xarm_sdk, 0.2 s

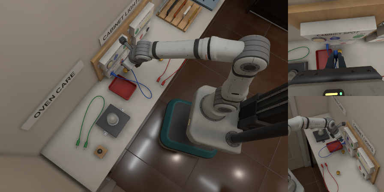R 596 -28 161, 41 -13 -90, -31 -95 0, 12. Base. Camera 440 406 1036, 2 -32 -95, -96 -26 6
arm.set_servo_cartesian([595.8, -28.4, 160.8, -180.0, -25.4, -17.9])
arm.set_gripper_position(95)
base.move(0.0, 0.0, 0.0)

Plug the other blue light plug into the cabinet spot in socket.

arm.set_servo_cartesian([609.1, -33.0, 159.6, -179.9, -25.4, -17.9])
arm.set_gripper_position(0)
